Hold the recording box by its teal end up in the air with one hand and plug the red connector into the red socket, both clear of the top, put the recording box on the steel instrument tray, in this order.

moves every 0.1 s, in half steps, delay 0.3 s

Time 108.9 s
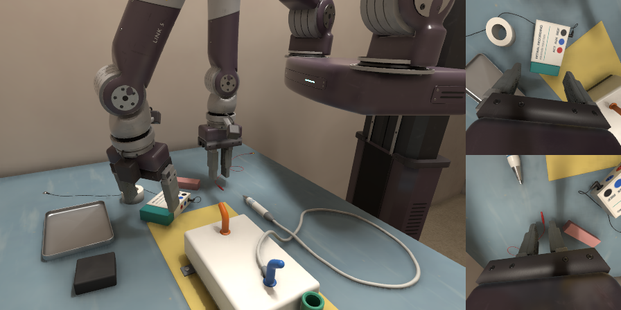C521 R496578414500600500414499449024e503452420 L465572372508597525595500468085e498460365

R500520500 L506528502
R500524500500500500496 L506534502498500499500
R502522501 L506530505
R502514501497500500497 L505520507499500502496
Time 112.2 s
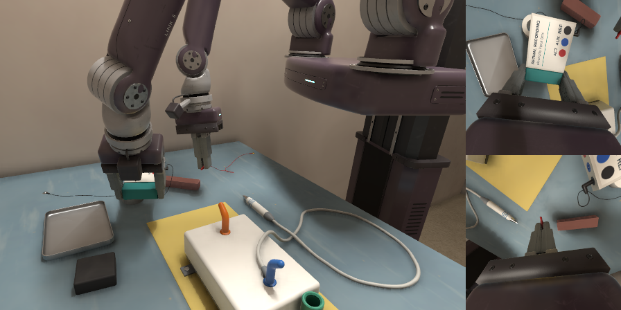C521 R487567402514598488405517526004e501446426 L460566371492592539599502516065e501457359

R477478472495558486500 L491490498507482501500
R473478469494558488500 L496490499504488501500
R463482469496546489500
R455488470496532492500
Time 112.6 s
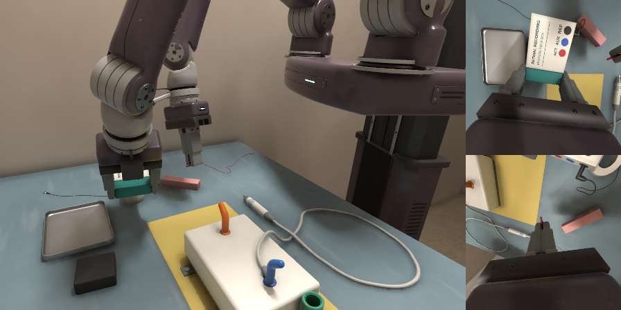C521 R482563396517596478427527563004e499446428 L456564369482589543592500539065e502456356

R457494477498518496500
R468496483
R485496493
hold
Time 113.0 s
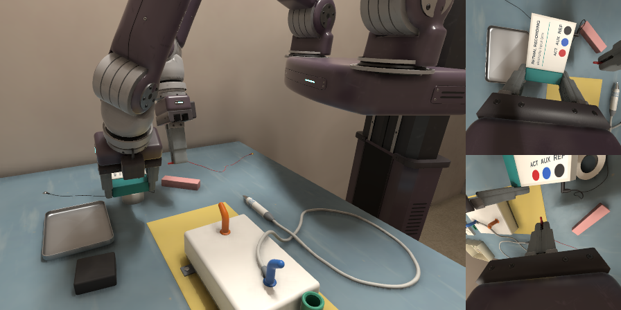C521 R474560389516594470455534583004e497448429 L456563369479588543590500544065e503455356

hold
hold
L502498501500498500500
R499500502
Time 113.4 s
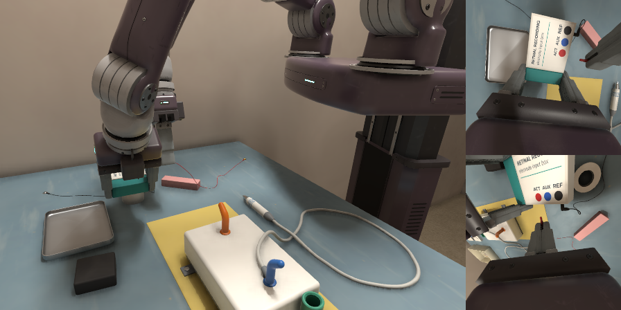C521 R470559387515594469458534584004e496450428 L456563369479588543590500544065e503455356

R496502502
R492502501500502500500
R487502500
R486504499
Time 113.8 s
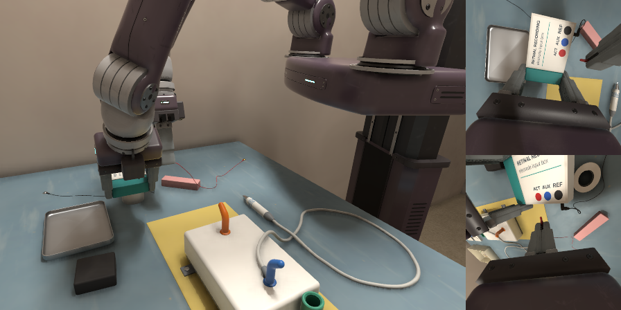C521 R469559387515594469458534584004e496450428 L456563369479588543590500544065e503455356

R487504500
R490502500
R493502502500502500500
R496502502
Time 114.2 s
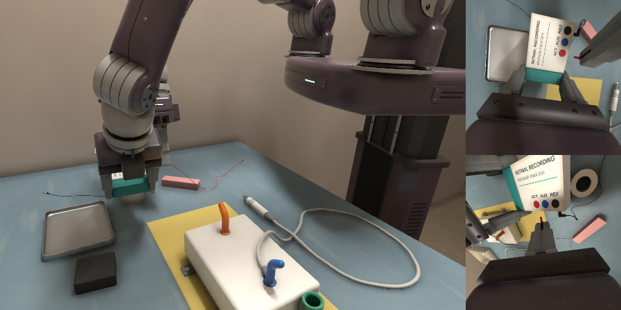C521 R467561386515594469459534584004e495453428 L456563369479588543590500544065e503455356

hold
hold
hold
R499496502499498502500
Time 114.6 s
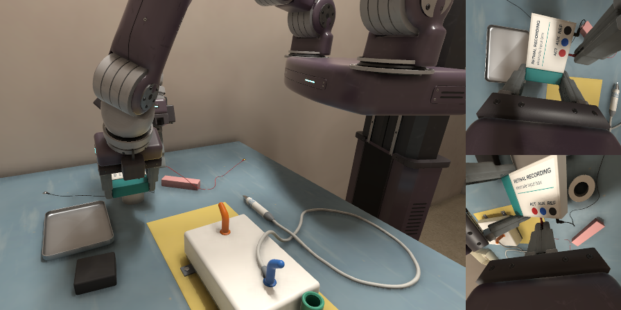C521 R465561386515594469459534585004e494454429 L456563369479588543590500544065e503455356

R497496500
R496496499
R494498498500498500500
R491498498
R490498497499498502500
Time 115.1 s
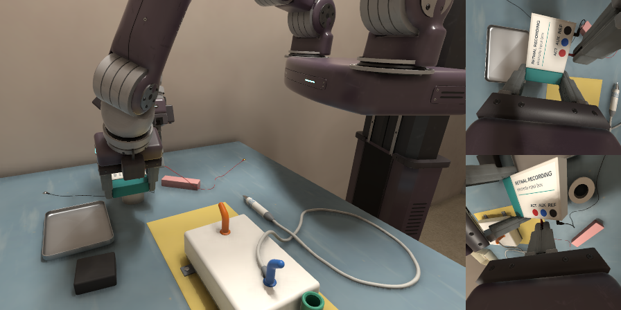C521 R464561386515594469459534584004e494454429 L456563369479588543590500544065e503455356

R487498495498496503500
R487498495
R487498495498498503500 L508498506503504500500
R487498495
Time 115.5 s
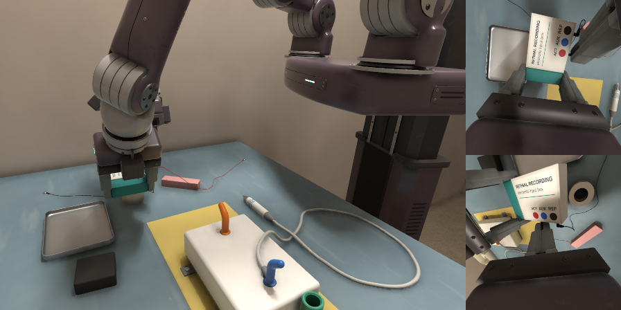C521 R462561385516594470457534584004e493456428 L455563368478588542589500545065e503455356

hold
R496496499
R502496501499504504500
R508496503499506502500
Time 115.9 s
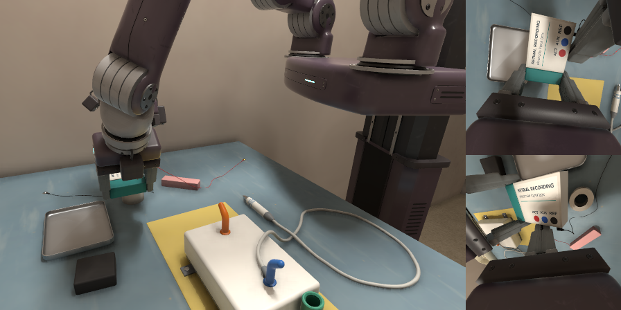C521 R461562384517594470455535582004e493458428 L455563368477588542589501546065e503455355

R511496506500504500500
R511498506500502500500
R508498503500502500500
hold
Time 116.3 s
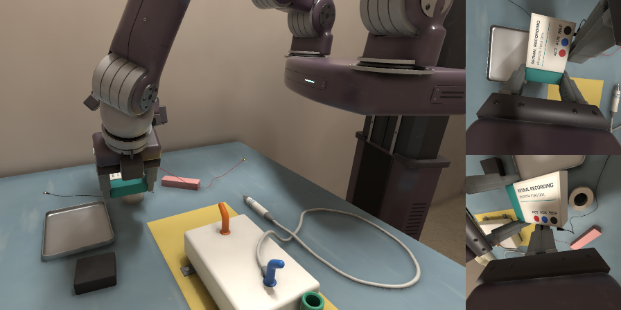C521 R461561384515594469457534583004e493457428 L455563368478588543589500545065e503455355

hold
R503496502500500500510
R500496503500500500515
hold
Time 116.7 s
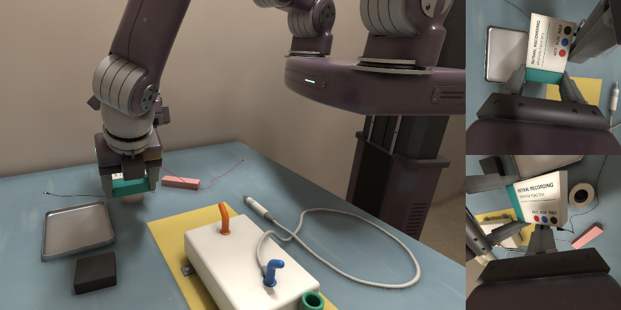C521 R462561385515594469458534584004e494456428 L456563369479587544590499544065e503455355

R502496504
R504480511
R506462522500500503500
R510452546499504517500
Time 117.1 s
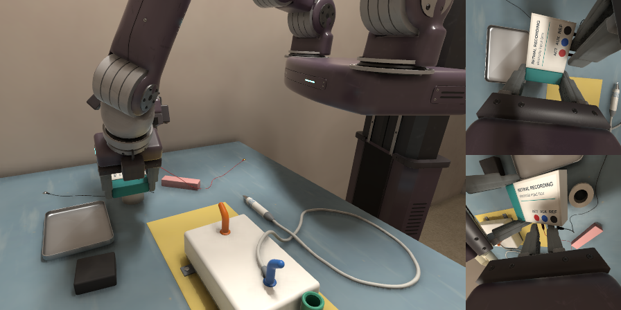C521 R462561385515594469458534584019e493456428 L456563369479588543590500544065e503455355

R515452565498510529500 L500496503
R518462565500512533500 L494496498497500500500
R515476555501510531500 L487498495494498498500
R510482549502510530500 L482500491494498498500
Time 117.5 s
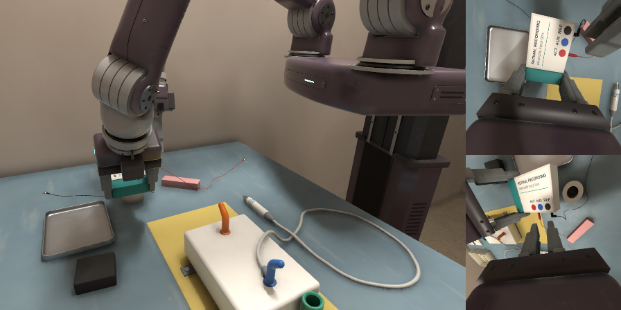C521 R463554391506595468458531585019e496447431 L455563368479588544590500544065e503455355

R509484550503510528500 L474500487492498497500
R512486550503508525500 L462500480488496496500
R514488547502508524500 L454502477487496495500
R514488541501508521500 L447506474484496495500
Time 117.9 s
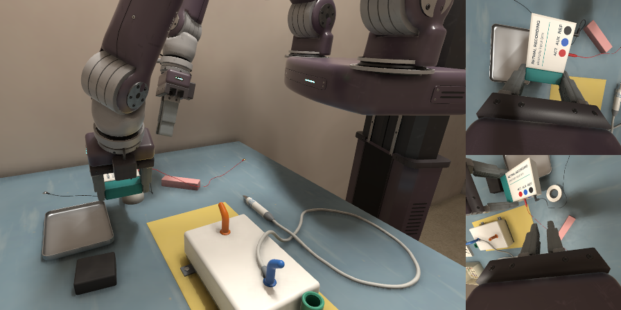C521 R465548402482593469458522588019e504434437 L452564367480589540589500545065e502456356

R513490535501506518500 L441514469482496494500
R509494525501504511500 L447528471484496495500
R506500512502502504500 L464540482488498496500
L482540491
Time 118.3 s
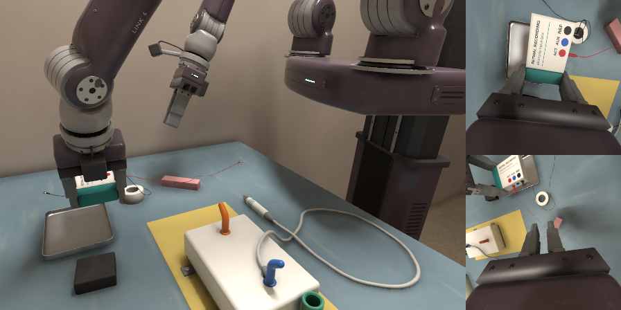C521 R467545411465589471460514591019e519435447 L442565361484594530588500547065e498461357

L494532498
L500518500
L503506502
hold
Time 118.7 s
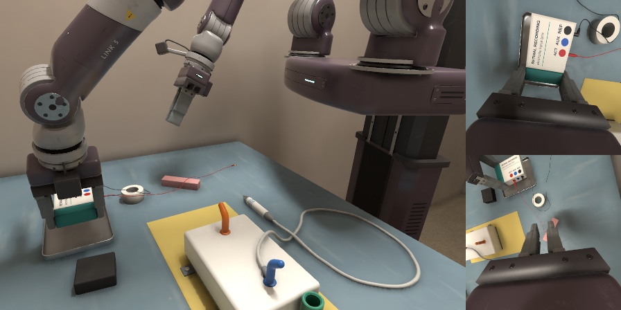C521 R468545413461588472461512591019e525438451 L435573357487596523588500548065e494473358

hold
hold
R502498501
L503498500
L503502500
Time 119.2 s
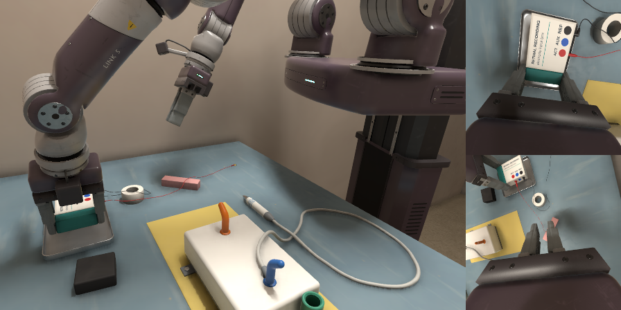C521 R468545414461588472461512591019e525438451 L435575357487596523588500548065e493476358

L502510497
L501516496
L502522497
L501518498499498502500
L503512500
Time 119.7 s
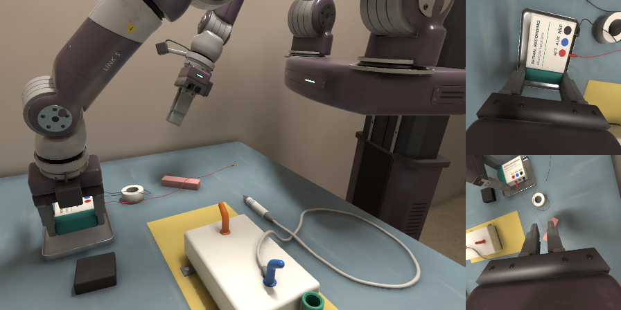C521 R468545414461588472461512591019e525437451 L435576357487596523588500548065e493477357

L502504501
L502502501
L502500501
hold
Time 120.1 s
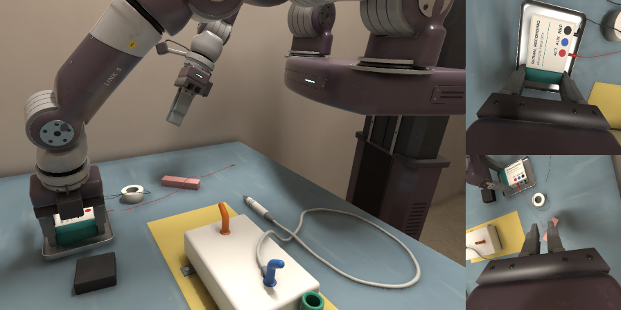C521 R468545413461588472461512591019e525437451 L434581356486596523587501549065e493481357

hold
L502500501498502499510
L502500501498502499508
L503500502500500500500
hold
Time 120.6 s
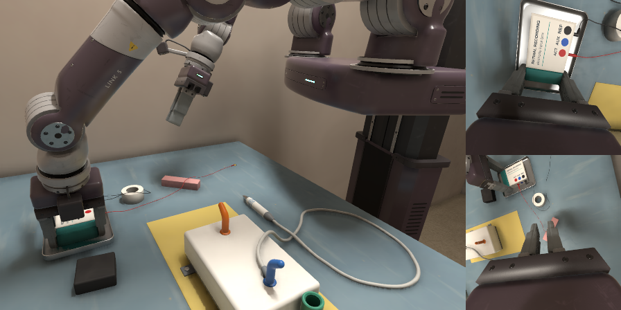C521 R468545414461588472461512591019e525437451 L434581356486596523587501549065e493482357

L503486500
L502466497
L505440494
L509414489
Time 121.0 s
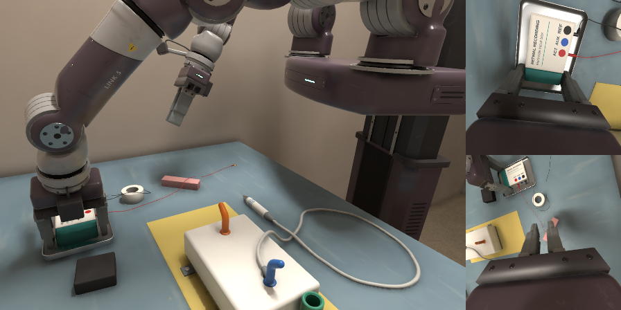C521 R468545413461588472461512591019e525437451 L434581356487597523587500549073e493482357

L511406486
L508416486
L509436489
L506454492
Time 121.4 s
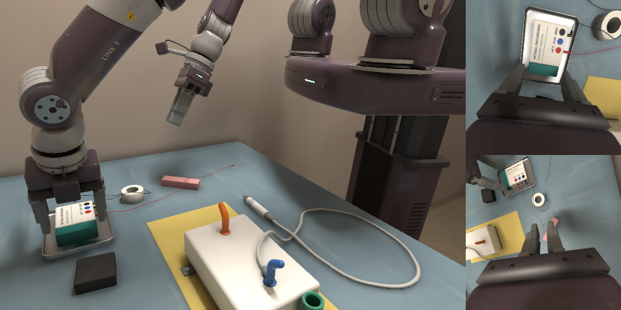C521 R468545413461588472461512591019e525437451 L435570354486596522587501549073e494471356

L504472495
hold
hold
L503498502
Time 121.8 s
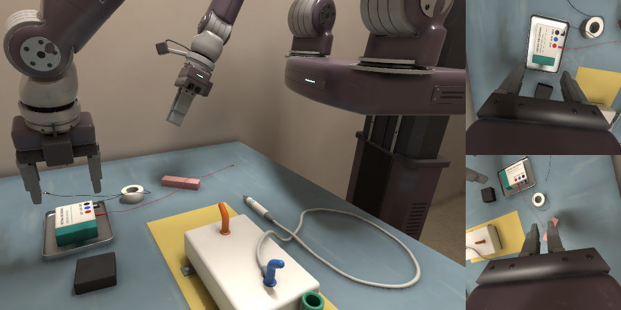C521 R468545414461588472461512591019e525437451 L437556352486596522587501549073e497459355

hold
hold
hold
hold
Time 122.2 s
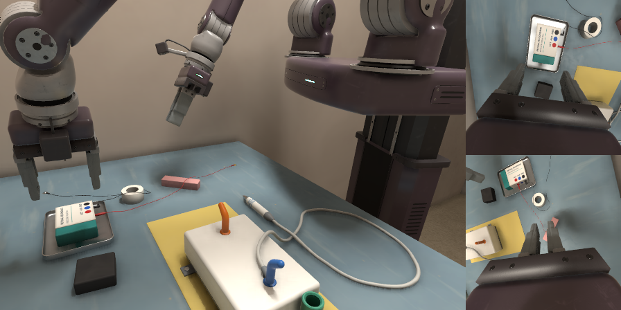C521 R468545413461588472461512591019e525437451 L437555351487597523587501549073e497459355

hold
hold
hold
hold
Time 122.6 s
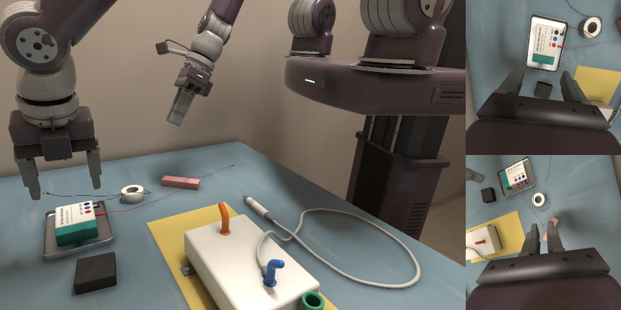C521 R468545413461588472461512591019e525437451 L437555352487597523587500549073e497459355

hold
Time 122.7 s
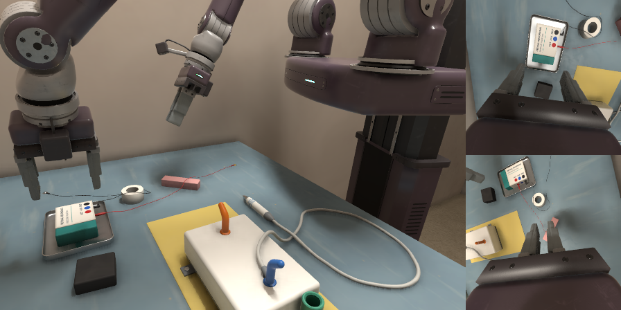C521 R468545413461588472461512591019e525437451 L437555352487597523587500549073e497459355

hold
hold
hold
hold
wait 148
done
